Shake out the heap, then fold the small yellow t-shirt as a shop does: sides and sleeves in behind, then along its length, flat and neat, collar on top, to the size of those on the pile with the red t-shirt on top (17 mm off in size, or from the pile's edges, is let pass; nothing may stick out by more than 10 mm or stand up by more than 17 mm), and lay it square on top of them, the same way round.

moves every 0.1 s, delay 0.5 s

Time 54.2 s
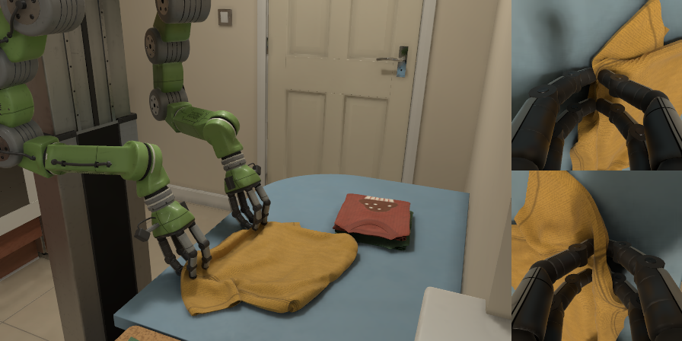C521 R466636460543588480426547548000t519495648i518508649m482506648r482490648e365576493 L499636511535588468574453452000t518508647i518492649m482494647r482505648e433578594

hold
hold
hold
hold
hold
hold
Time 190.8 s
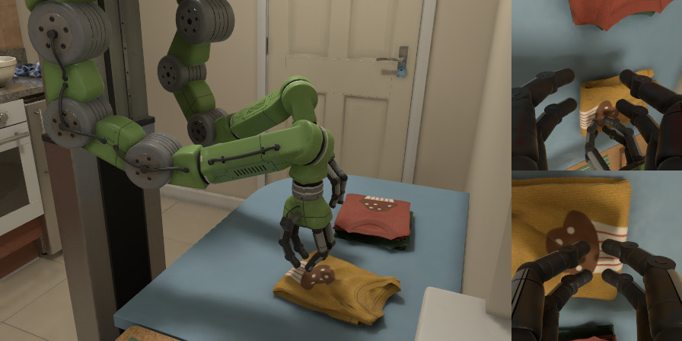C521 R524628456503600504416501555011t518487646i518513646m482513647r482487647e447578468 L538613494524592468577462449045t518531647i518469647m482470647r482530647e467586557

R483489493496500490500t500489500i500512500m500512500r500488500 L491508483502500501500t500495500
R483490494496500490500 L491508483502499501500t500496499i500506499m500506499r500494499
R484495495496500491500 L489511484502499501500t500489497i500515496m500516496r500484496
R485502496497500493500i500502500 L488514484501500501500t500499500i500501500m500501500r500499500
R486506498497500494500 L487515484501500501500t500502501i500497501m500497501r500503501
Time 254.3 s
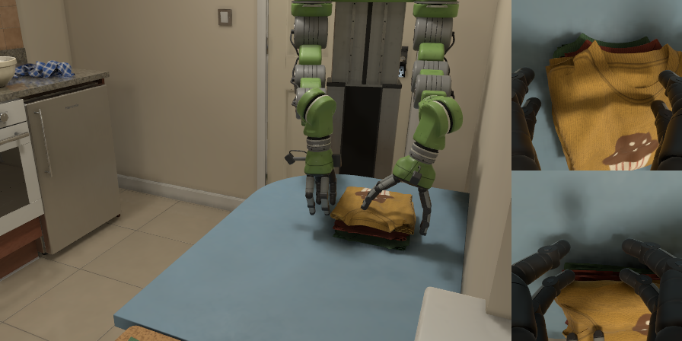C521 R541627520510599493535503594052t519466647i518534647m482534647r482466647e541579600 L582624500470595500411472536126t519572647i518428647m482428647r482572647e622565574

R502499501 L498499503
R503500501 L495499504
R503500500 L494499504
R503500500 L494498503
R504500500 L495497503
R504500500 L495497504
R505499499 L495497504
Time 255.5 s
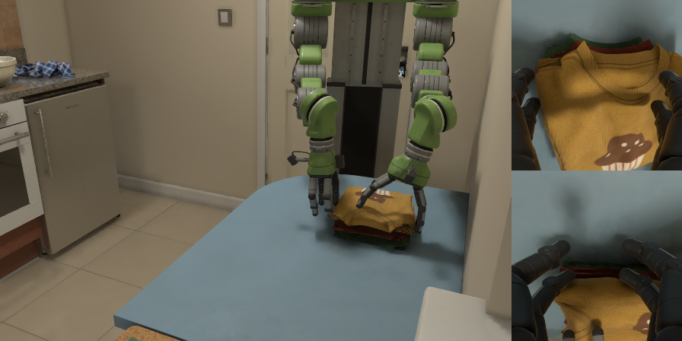C521 R543628519510599493535503594052t519466647i518534647m482534647r482466647e542579600 L578624501470595500411472536126t519572647i518428647m482428647r482572647e621565575

R504499500 L497498503
R504499500 L497498503
R503499500 L497499503
R503498500 L497499503
L498499502
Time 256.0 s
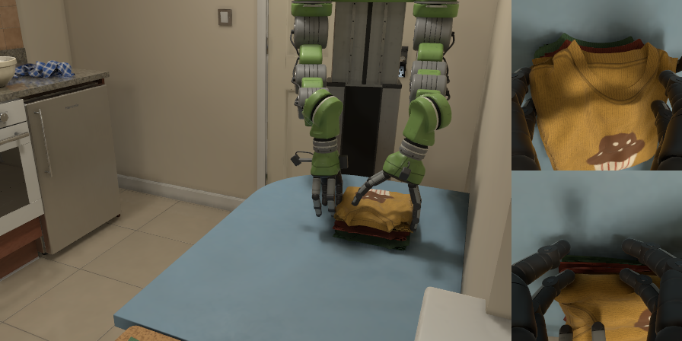C521 R545628519510599493535503594052t519466647i518534647m482534647r482466647e543579599 L576623502470595500411472536126t519572647i518427647m482427647r482572647e619565576

hold
hold
hold
hold
hold
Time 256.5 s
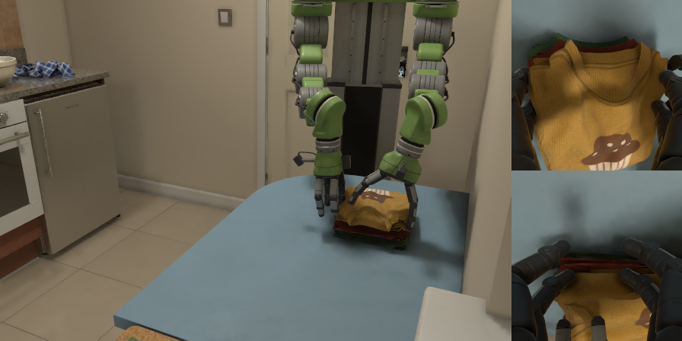C521 R547627518510599493535503594052t519466647i518534647m482534647r482466647e543578599 L574622503470595500411472536126t519572647i518427647m482427647r482572647e619565576

hold
R498499502 L503499500
R496499503 L506498499
R494499503 L507498499
R494498504 L507498499
R493497504 L509498499
R492497504 L510498498
R492497505 L510498498
R493496505 L509497498
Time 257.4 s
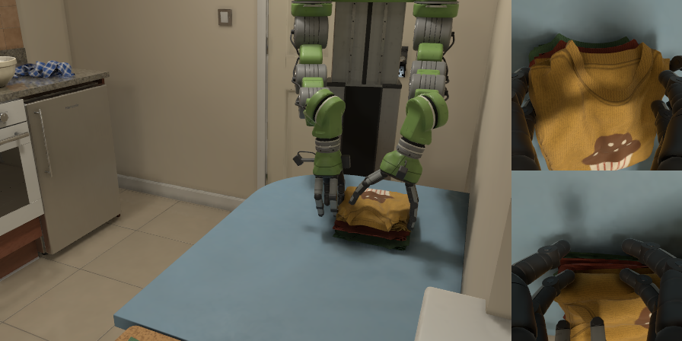C521 R546627518510599493535503594052t519466647i518534647m482534647r482466647e543579599 L575622502470595500411472536126t519572647i518427647m482427647r482572647e619565576

R495492503 L506493499500500499500
R498488501 L503490501
R500486501 L501488501499500499500
R501486501 L501489501499500499500
R501490501 L501491501
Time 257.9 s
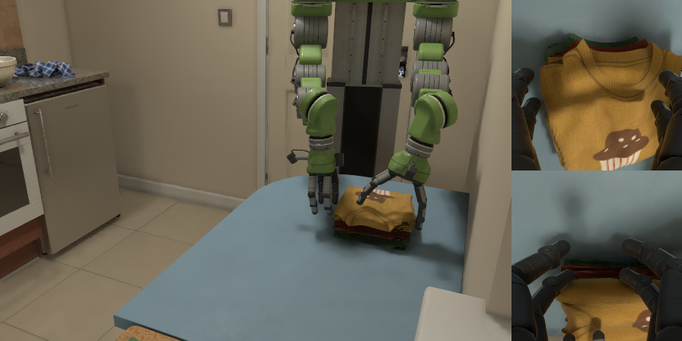C521 R542626520510599493535503594052t519466647i518534647m482534647r482466647e541579600 L580621501470595500411472536126t519572647i518427647m482427647r482572647e622564575

hold
hold
R500499501
L501500504
L506501515501500500500
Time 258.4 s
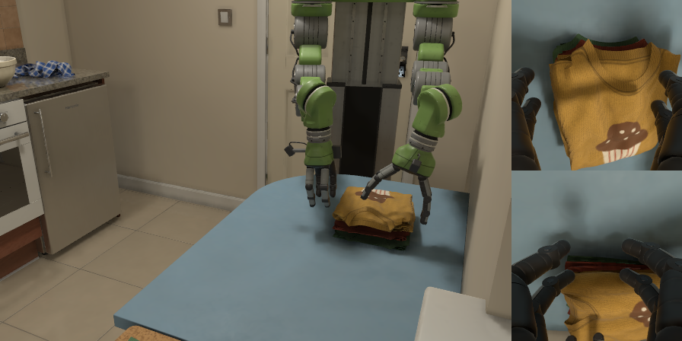C521 R541621520510599493535503594052t519466647i518534647m482534647r482466647e541577600 L581617500471596499411474537126t519572647i518427647m482427647r482572647e622563575

L512503526502500500500
L515504532503500500500
L514505530503500500500
L509509520
L503514509502500499500
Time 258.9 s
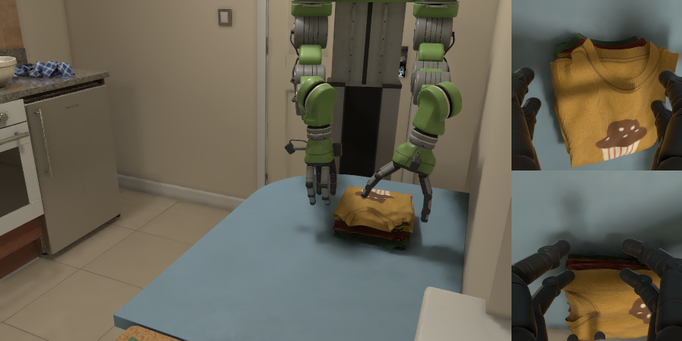C521 R541620520510599493535503594052t519466647i518534647m482534647r482466647e541576600 L581617501472596500411474536126t519572647i518427647m482427647r482572647e622563575

L499515503502500499500
L498514502
L497507503
L496501503
L495498504500500500500
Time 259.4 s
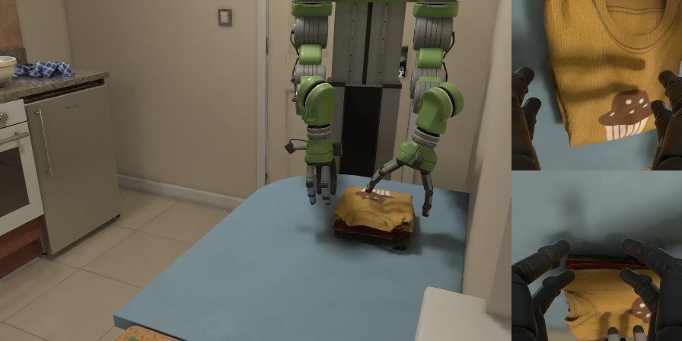C521 R541620520510599493535503594052t519466647i518534647m482534647r482466647e541576600 L587621514472596503410473535126t519572647i518427647m482427647r482572647e626573585

L495498504
L495498503
L495497502
L495496503
L496495503
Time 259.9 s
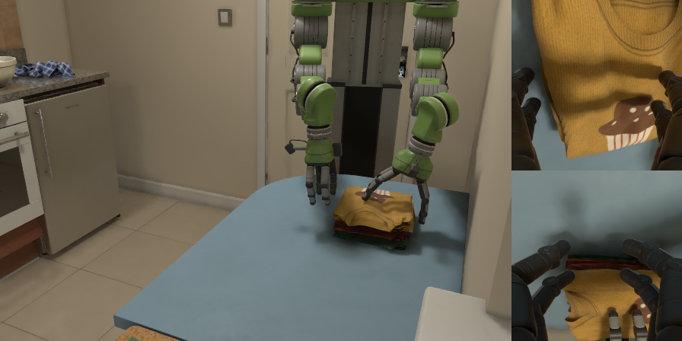C521 R541620520510599493535503594052t519466647i518534647m482534647r482466647e541576600 L585625515472596504410472535126t519572647i518427647m482427647r482572647e625574586

L496496503
L495497503
L495498503
L496498503
L499498502
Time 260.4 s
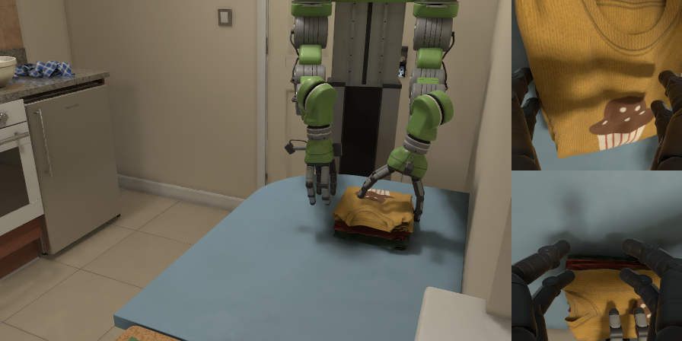C521 R541620520510599493535503594052t519466647i518534647m482534647r482466647e541576600 L582623516472596505410473535126t519572647i518427647m482427647r482572647e624573586

L503498500
L506498499
L506498499
L507497499
L508497498
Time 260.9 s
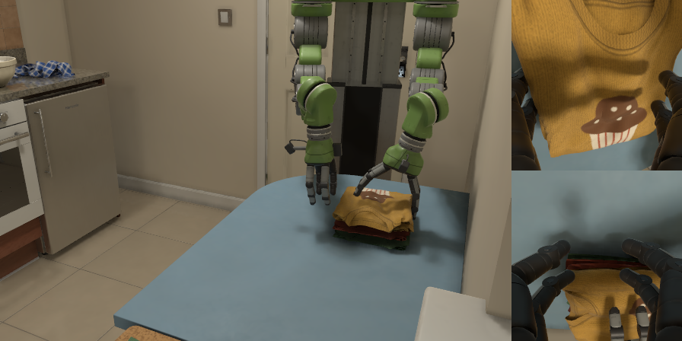C521 R541620520510599493535503594052t519466647i518534647m482534647r482466647e541576600 L580623516472596505410473535126t519572647i518427647m482427647r482572647e623573586

L508497498
L508496498
L506491499
L504485500499500500500
L502482501498500499500
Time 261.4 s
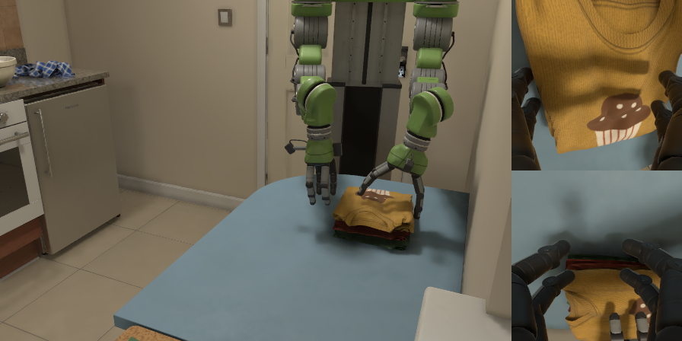C521 R541620520510599493535503594052t519466647i518534647m482534647r482466647e541576600 L583622515472596505410472535126t519572647i518427647m482427647r482572647e624573586

L502483501
L501489501
hold
hold
hold
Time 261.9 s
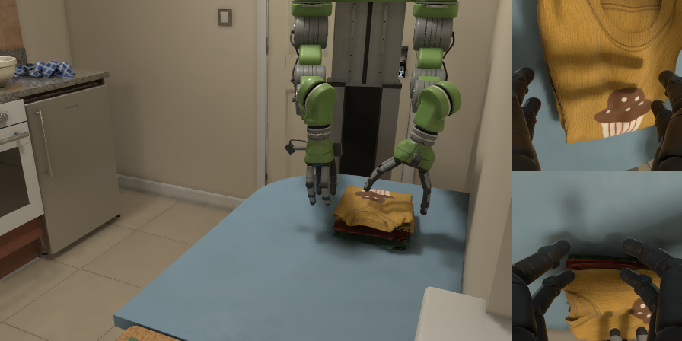C521 R541620520510599493535503594052t519466647i518534647m482534647r482466647e541576600 L586616514473596503410473535126t519572647i518427647m482427647r482572647e625570585

R499498503 L500499503499500499500t500495500i500505500m500506500r500495500
R497497505499500500500 L499499505t500489500i500511500m500511500r500489500
R496496505 L498499506499500498500t500489500i500511500m500512500r500489500
R496497505499500500500 L497499505t500491499i500511499m500511499r500490499
R496497505499500500500 L497499505500500498500t500494500i500511500m500511500r500490500
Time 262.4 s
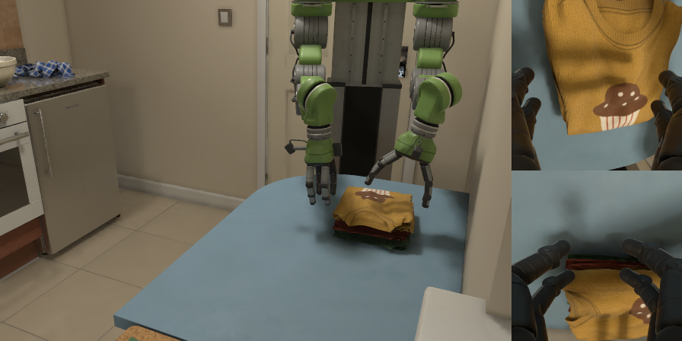C521 R541620520510599493535503594052t519466647i518534647m482534647r482466647e541576600 L586614514473596503410474535126t519572647i518427647m482427647r482572647e625569585

R497497505499500500500 L498500505t500495500i500511500m500512500r500489500
R497497505 L499500505499500498500t500495500i500512500m500512500r500488500
R497497504499500500500 L499499505t500494500i500511500m500512500r500489500
R497497505 L498499505499500498500t500493500i500511500m500511500r500489500
R497497505499500500500 L498500505t500492500i500505500m500505500r500495500
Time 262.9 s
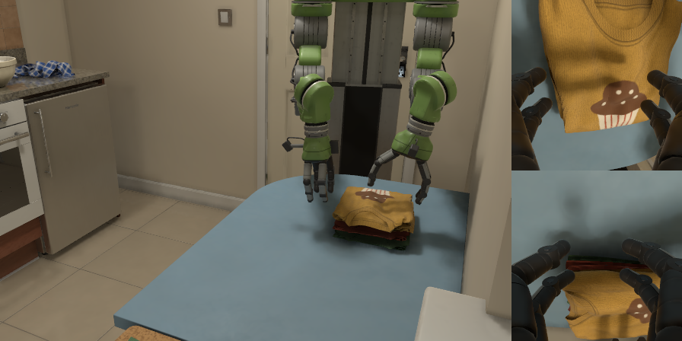C521 R539619522510599491535505594052t519466647i518534647m482534647r482466647e540577602 L585614516476597502409477535099t519558647i518443647m482444646r482557647e624570587

R496497505 L498500505500500498500t500491500i500505500m500504500r500495500
R496497504499500500500 L498499505t500491500i500503500r500496500
R497497504 L498499505500499498500t500502500i500503500m500503500
R497496505499500500500 L498500505t500497500i500511499m500510499r500489499
R497496505 L498500505499500498500t500496500i500501500m500501500r500499500
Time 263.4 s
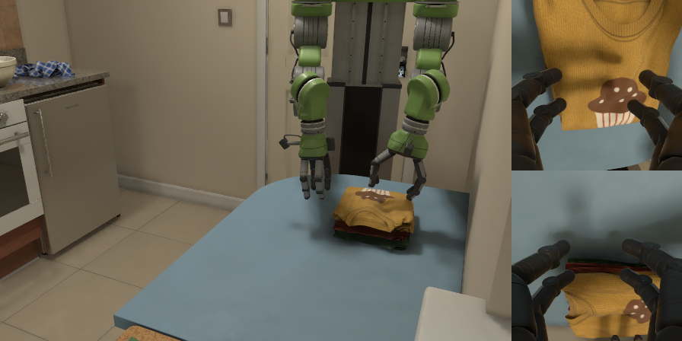C521 R537618524510599490535506593052t519466647i518534647m482534647r482466647e539578604 L584614518479598501409480536074t519548647i518459647m482460647r482542647e623570589

R497497505499500500500 L499500505i500504499m500504499r500496499
R497497505 L498499505499500498500i500496500m500496500r500504500
R497497505 L498499505
R497497504499500500500 L498499505500500498500
R497497504 L499500505500500498500
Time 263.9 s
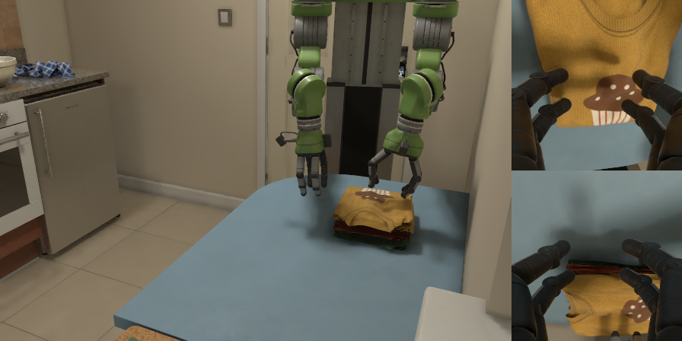C521 R535616526510599488535507593052t519466647i518534647m482534647r482466647e538579606 L583614520482598500408483535059t519541647i518466646m482466646r482534646e622571590

R496497505499500500500 L498500505r500501500
R496497505 L498500505499500498500
R497497505499500500500 L499499505
R498497504 L499499505499500498500t500497499i500503500m500502500r500497500
R499498503 L498500505t500491499i500508500m500508500r500492500
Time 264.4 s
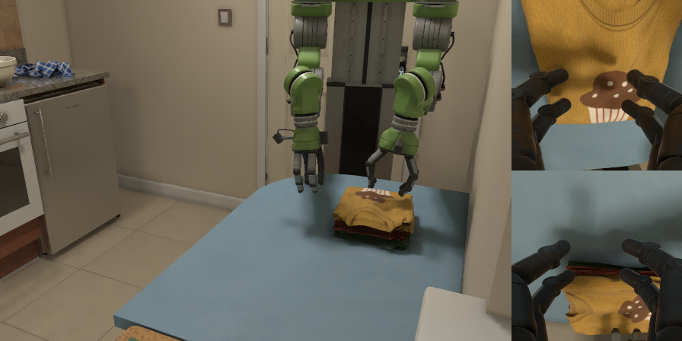C521 R533615527511599487535509593052t519466647i518534647m482534647r482466647e538580608 L582614522485599499407487535060t519538647i518463646m482463646r482537646e621571592

L498501506500500499500t500488500i500512500m500512500r500488500
R500499501 L499502506500500499500t500489500i500512500m500512500r500488500
L499502506500500498500t500489500i500512500m500512500r500488500
L499501506
L499501506500500498500t500496499i500505499m500505499r500495499
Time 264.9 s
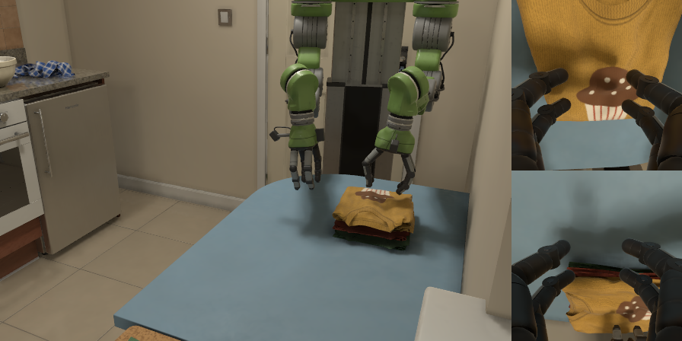C521 R532614529511598485535510593052t519466647i518534647m482534647r482466647e537580609 L581614524488599498407490535057t519537646i518464646m482463646r482537646e620571593

L499502506t500499500i500501500m500501500r500499500
L498502506499500499500i500501500r500499500
L498502506499499499500t500496499i500506498m500506498r500493498
L499501506500500498500t500499500i500501500m500501500r500499500
L499502506500500498500i500501500m500501500r500499500
